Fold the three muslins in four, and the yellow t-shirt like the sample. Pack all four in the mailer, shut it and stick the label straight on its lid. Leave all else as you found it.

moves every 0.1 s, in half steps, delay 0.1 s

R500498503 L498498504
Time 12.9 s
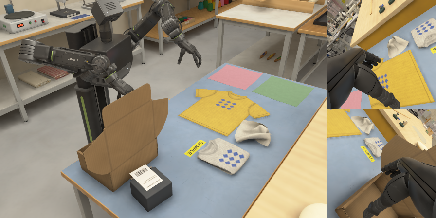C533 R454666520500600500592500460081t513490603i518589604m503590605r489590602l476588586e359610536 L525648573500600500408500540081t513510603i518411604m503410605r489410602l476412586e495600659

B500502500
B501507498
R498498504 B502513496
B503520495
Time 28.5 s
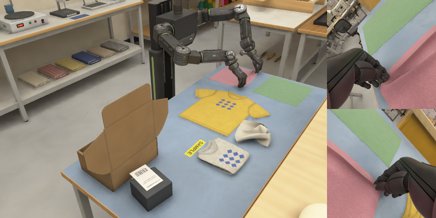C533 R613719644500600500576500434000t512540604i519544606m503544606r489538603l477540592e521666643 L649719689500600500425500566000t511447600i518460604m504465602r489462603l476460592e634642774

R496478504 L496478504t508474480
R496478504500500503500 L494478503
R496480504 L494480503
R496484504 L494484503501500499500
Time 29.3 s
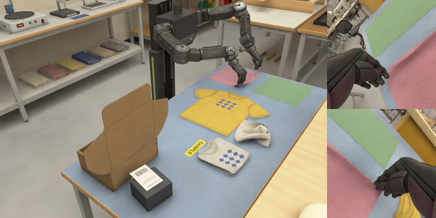C533 R612713645499600500575501434000t512540604i519544606m503544606r489538603l477540592e520663643 L648714690500600501425500566000t511447599i518459604m504466602r489462603l476460592e633639775

Lt500507503i501502499m499493503
Lt499512504i501499500m499492503
Li501499501
hold
Lt498508503i500501501m499494503
Lt498508502i501501500m498494503
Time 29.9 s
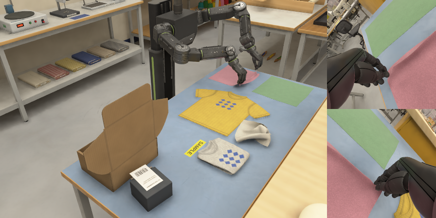C533 R612713645499600500575501434000t512540604i519544606m503544606r489538603l477540592e520663643 L648714690500600501425500566000t512452601i520458604m504464601r489458603l476456592e633639775

L499498501t498515503i501496501m498488504r499494501l499494501
Lt498524504i501484502m498477504r500485501l499485501
L499496499t497532504i502477502m498472503r500476500l500478500
L500496497t498531503i502480501m500479501r501483499
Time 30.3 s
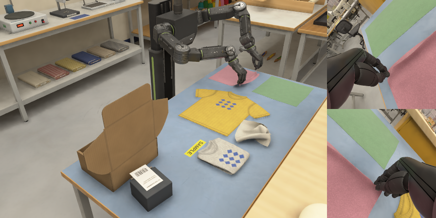C533 R612713645499600500575501434000t512540604i519544606m503544606r489538603l477540592e520663643 L648714690500600501425500566000t512458602i521454605m502454604r489451603l475450593e633639775

L502496496t500518500i500487499m501488500
L502496496497500500500i499494499r500496499l501495499
Li498497499m501498500
L501498499t501501500i497499500r500498500
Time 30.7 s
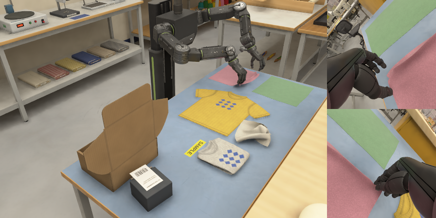C533 R612713645499600500575501434000t512540604i519544606m503544606r489538603l477540592e520663643 L649713689500600501425500566042t510488605i522433606m502433605r490435603l476433592e633639775

L501498499
L502496496t501500500i498500500
Lt501500500
hold
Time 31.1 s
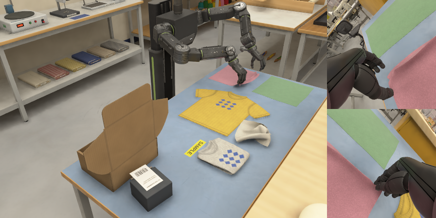C533 R612713645499600500575501434000t512540604i519544606m503544606r489538603l477540592e520663643 L649713688500600499425500566045t511489605i519432606m503432605r490432602l477431592e633639775

L500498500t501500500i499501500m501501500
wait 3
L499502501t501497500i500503500m500502500r500503500l500503500
L496506501t501495500i500505500m500505500r500505500l500505500
L496510501i500505500r500505500l500505500
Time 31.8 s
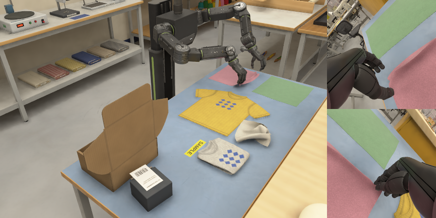C533 R612713645499600500575501434000t512540604i519544606m503544606r489538603l477540592e520663643 L649713688500600499425501566043t512489605i518433605m504433605r490433602l477431592e633639774

L494514500t500495500i500504500m500504500r500504500
L496516498t500490498i500505499l500502500
L496518498t500499500i500501500
L497516500t500501500e498504489
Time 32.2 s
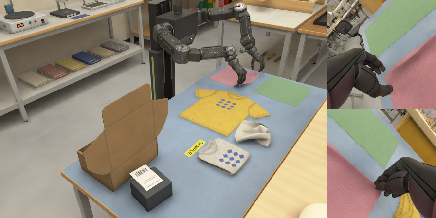C533 R612713645499600500575501434000t512540604i519544606m503544606r489538603l477540592e520663643 L649715688500600499425500566030t513482604i518440605m504438605r490438602l477436592e633641773

L496516501e498504489
L496512501e499508490
L494510500
L497506500501500501500
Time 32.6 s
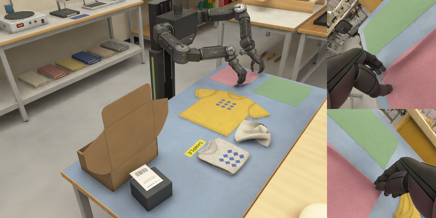C533 R612713645499600500575501434000t512540604i519544606m503544606r489538603l477540592e520663643 L649718687500600499424501566031t513482604i518439605m504439605r490439602l477437592e633642772

hold
hold
hold
hold
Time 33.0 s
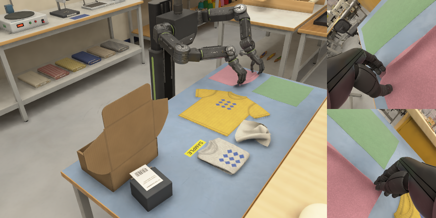C533 R612713645499600500575501434000t512540604i519544606m503544606r489538603l477540592e520663643 L648719687500600500425500566031t513482604i518439605m504439605r490439602l477437592e633642772

L499500501
L499504501
L499506501
L499506501
L499504501
L497506503i500499500
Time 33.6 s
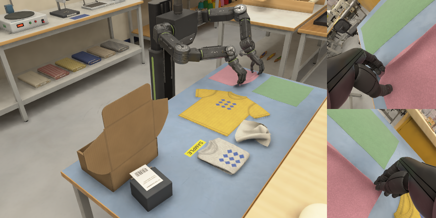C533 R612713645499600500575501434000t512540604i519544606m503544606r489538603l477540592e520663643 L648720687500600500424500566031t513482604i518440605m504439605r490439602l477437592e633643772

hold
hold
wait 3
Lt500496500i500504500m499504500r500506500l500505500
hold
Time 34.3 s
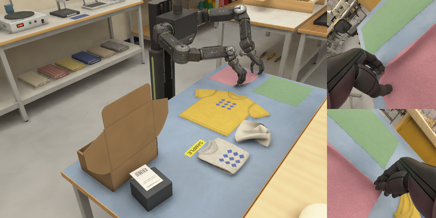C533 R612713645499600500575501434000t512540604i519544606m503544606r489538603l477540592e521663643 L648720687500600500424500566031t512482604i517439605m504439605r490439602l477437592e633643772

Lt500496500i500505500m500504500r500506500l500505500
Lt500496500i500505500m500504500r500506500l500505500
Lt500496500m500504500r500506500l500505500
Lt500496500i500505500m500504500r500506500l500505500
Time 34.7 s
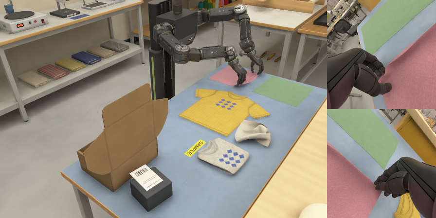C533 R612713645499600500575501434000t512540604i519544606m503544606r489538603l477540592e521663643 L648720687500600500424500566024t512479604i517442605m503443605r490445602l477442592e633643772

Lt500496500i500505500m500504500r500506500l500505500
Lt500496500i500505500m500504500r500506500l500505500
L500504503t500495500i500505500m500504500r500506500l500506500
Lt500495500i500505500m500504500r500506499l500506500
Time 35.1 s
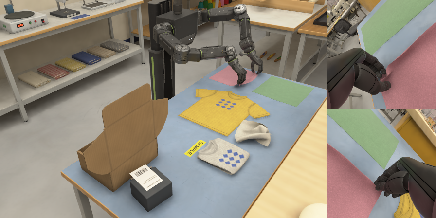C533 R612713645499600500575501434000t512540604i519544606m503544606r489538603l477540592e521663643 L648720687500600500424500566015t512475604i517448605m503448605r490453603l476449592e633643772

Lt500495500i500505500m500505500r500506499l501506500
L499506501t500495500i500505500m500505500l501506500
Lt500494500i500505500m500505500
Lt500494499i500506499m500505500
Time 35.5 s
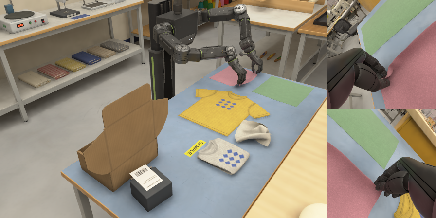C533 R612713645499600500575501434000t512540604i519544606m503544606r489538603l477540592e521663643 L648720687500600500424500566005t512471605i517453606m503453605r490460602l477456592e633643772

L500504503t501492499i500506498m500505500
Lt501497499i500506498m500506500l500501500
L500506503t501491498i500504499m501502499
Lt501484495i499508497m501503498
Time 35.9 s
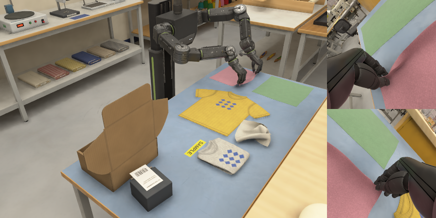C533 R612713645499600500575501434000t512540604i519544606m503544606r489538603l477540592e521663643 L648720687500600500425500566000t512470606i518457606m503459606r490462602l477460592e633643772

Lt502479492i499510496m501503497
L499504501
hold
L500504500t502481493i498511496
hold
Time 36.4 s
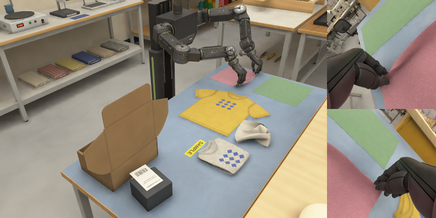C533 R612713645499600500575501434000t512540604i519544606m503544606r489538603l477540592e521663643 L648720687500600500424500566000t512468605i519457606m504458606r490462602l477460592e633643772

hold
L500506503
hold
hold
L500504503
hold
hold
L500506503
hold
hold
L500504503
hold
hold
L500506503
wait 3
R499498501499500499500 L500498503499500499500
R497498503 L497490506
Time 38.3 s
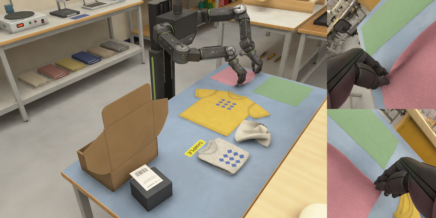C533 R612713645499600500575501434000t512540604i519544606m503544606r489538603l477540592e521663643 L648720687500600500424500566000t512468605i519457606m504457606r490462602l477460592e633643772

R496496504499500496500 L496480507499500496500
R493492507499500496500 L490470510497502494500
R490488510497500494500 L487464512
R487484512496500496500 L484462515496500496500
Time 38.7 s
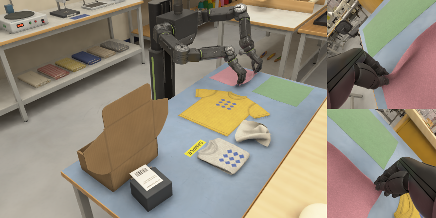C533 R612713646501600499576499434000t512540604i519544606m503544606r489538603l477540592e519663642 L648717688502600499425502566000t512467605i519457606m504457606r490462602l477460592e633642773

R485482514495500494500 L482462516495500494500
R482480516495500494500 L482464519495500494500
R480476519495500491500 L479466522495500494500
R477472519493500493500e485476492 L478468523495500494500e499480523
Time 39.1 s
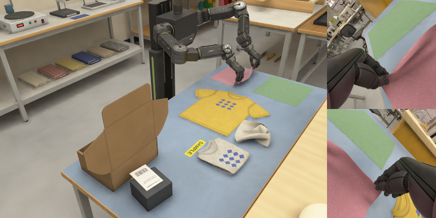C533 R609710648504600496575494435000t512540604i519544606m503544606r489538603l477540592e517662641 L645711691505600496425506566000t512467605i519457606m504457606r490462602l477460592e634639778

R475470520493500493500e485466492 L475470523493500493500
R474472522495500494500e489456494 L475474523495500491500
R471476525495500494500e485460492 L474478527495500491500
R468482527493500493500e485462495 L472484529493500493500
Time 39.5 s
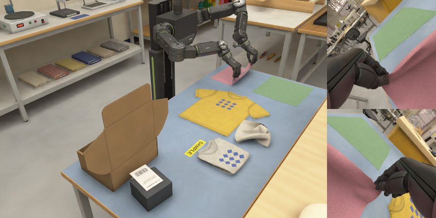C533 R606705651509599492575488435000t512540604i519544606m503544606r489538603l477540592e513657640 L642706694509599492425512565000t512467605i519457606m504457606r490462602l477460592e634635783

R467486529492500491500e486462497 L471488530492500491500
R465490530492500491500e486466497 L468492530492500491500
R466492531493500490500e492468500 L466494531492500491500
R465496530493500490500e493472501 L465498533492500491500
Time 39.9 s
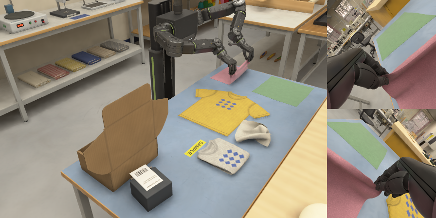C533 R600702656515598487574480436000t512540604i519544606m503544606r489538603l477540592e510650639 L636703700515598487426520565000t512467605i519457606m504457606r490462602l477460592e634635787

R465500530492500491500e496472501 L466500531492500491500
R465502530492500491500e501474504 L466502531492500491500
R465506530492500491500e504476504 L466506531493500490500
R467510529493500493500e507480504 L468512530493500490500
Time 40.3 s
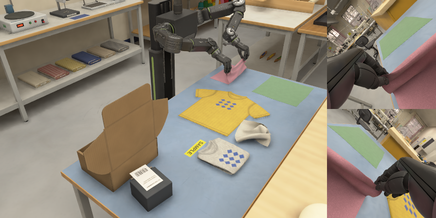C533 R594702661521596482573472437000t512540604i519544606m503544606r489538603l477540592e509645639 L630702705521596482428527563000t512467605i519457606m504457606r490462602l477460592e635636791

R467516529493500493500e515480508 L468516527492500491500
R469520529493500493500e525470512 L468518527492500491500
R469522529492500491500e546444526 L468522527493500493500
R471522527493500493500e566420545 L469524526493500493500e497490470
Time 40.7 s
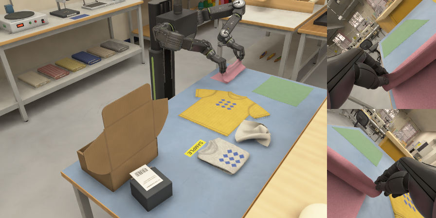C533 R588705666526594478571466438000t512540604i519544606m503544606r489538603l477540592e511641640 L625705710526594477429535562000t512467605i519457606m504457606r490462602l477460592e636639792

R472520523495502494500e581408561 L471524522495500494500e480440431
R475520518493502496500e587414575 L475522520496500493500e462404398
R481518512e571438565 L484516518499502496500e464424421
R488512508e549464547 L491512517501502499500
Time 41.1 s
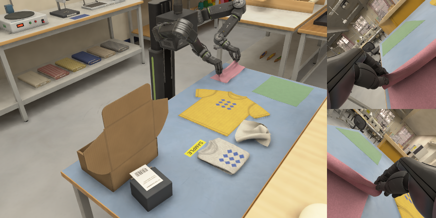C533 R584709670531592474569460440000t512540604i519544606m503544606r489538603l477540592e524626650 L620710714530592473431540561000t512467605i519457606m504457606r490462602l477460592e633633782

R494506505500500500500e525484526
L497504506
hold
hold
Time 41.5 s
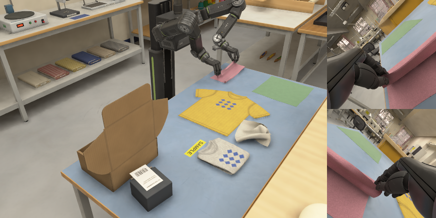C533 R583710671532591473569459440000t512540604i519544606m503544606r489538603l477540592e530622656 L619711716530592473432540561000t512467605i519457606m504457606r490462602l477460592e630628777

hold
hold
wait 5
R497500503501500501500 L499500501501500501500
R497504506504500504500 L498502504504500504500
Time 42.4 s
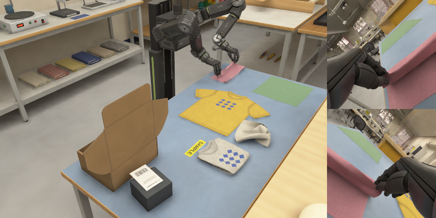C533 R583710671531591473569459440000t512540604i519544606m503544606r489538603l477540592e530622656 L619711716530592474432540561000t512467605i519457606m504457606r490462602l477460592e630628777

R496506507507500507500 L497506506505500506500
R495508510508500509500 L498506507508498509500
R495510510510500510500 L497508508510498510500
R494512511509500513500 L497508508509498513500e505504520
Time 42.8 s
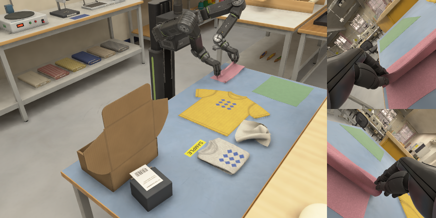C533 R582712672528593477570464439000t512540604i519544606m503544606r489538603l477540592e530621656 L619713717527593477430536562000t512467605i519457606m504457606r490462602l477460592e631628778

R494512511509500513500 L497510508509500513500e508510526
R495512513511500515500 L498512510511500512500e508512523
R495512513511500512500 L498510510511500512500e508512526
R495510510510500510500e492506491 L497508508510498510500e508512520
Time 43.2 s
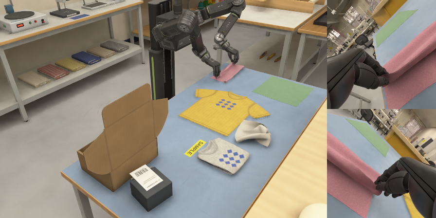C533 R581714674520596483573473437000t512540604i519544606m503544606r489538603l477540592e530621656 L618715718520597483428526564000t512467605i519457606m504457606r490462602l477460592e632628782

R494508508508500509500e489512485 L497508506507498510500e506514519
R496506507507500507500e489514485 L497506506505500506500e505512514
Re493510490 L498504504504500504500e504510510
hold
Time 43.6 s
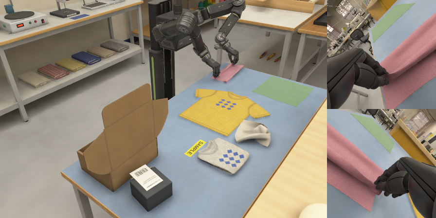C533 R581716676515598487574481436000t512540604i519544606m503544606r489538603l477540592e528622654 L618716719514598488426519564000t512467605i519457606m504457606r490462602l477460592e633631785

hold
hold
R497500503501500501500t507537475i496476487 L496498501i498510496
R496498504503500503500t505525485i498484492m501493495r499505500l498506501 L494498503501500501500t502490496i499504498m500500499r499494501l499496500e504510510
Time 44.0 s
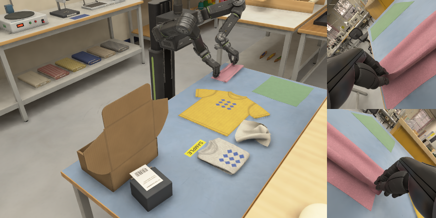C533 R580716676514598489574482436000t512540604i519544606m503544606r489538603l477540592e528623654 L618717720513599489426517565000t512467605i519457606m504457606r490462602l477460592e633631786

R494498505504500504500t502499497i499502498m500507498r499514501l498515501 L493498504503500503500t501504499i499492500m499489500r499488501l498485501e505514514
R493498504504500504500t501479500i499515499m501514499r500520500l499519500 L494498505504500504500t501514500i499484501m500487500r500482501l499479501e506514519
R493498504503500506500t502475501i500517500m501514499r500514500l501517499e493500496 L494498505504500504500t501516500i499482499m500485500r500484500l500485500
R493498504503500506500t502477501i500515499m501511500r501508499l501508499e492508491 L494498505504500504500i500488499m500490500r501490499
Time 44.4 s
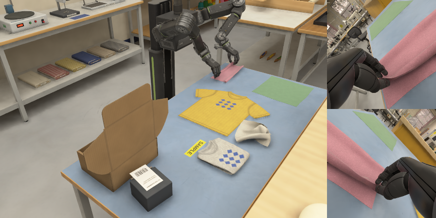C533 R580716677511599491575486435010t512531603i518553605m503554605r489554603l475556593e527622654 L617716720511599491425514565016t513475605i517447606m503446605r489447603l475444593e634633788

R493498507504500504500t500491500i500505499m500505500r501505499l501505499e489512488 L493498504t500505500r501494499l501495499
R494498505504500504500t500499500i500501500e488512487 L493496504503500503500t500501500l501496499
R494498505i500499501 L493496504504500504500r500498500
R493498504504500504500 L494498505503500506500
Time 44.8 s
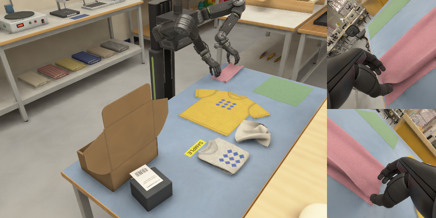C533 R579716678508599493575490435033t513517604i518562605m503562605r490561602l477563592e525623652 L616716721509599493425511565031t513483605i518439605m503439605r490439602l477437592e634633789

R493498504504500504500m500499500 L494498505503500506500
R494498505504500504500 L494498505e503508509
L494498503e503508506
R497498503 L496498501501500501500e503508506
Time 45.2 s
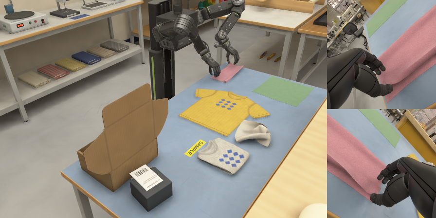C533 R578716679505600495575493435031t513517604i518561606m503561605r490561602l477563592e524623651 L615716722506600494425508565031t513482605i518439605m503439605r490438602l477437592e634632790

Le500502500
L499498501
hold
L499500501
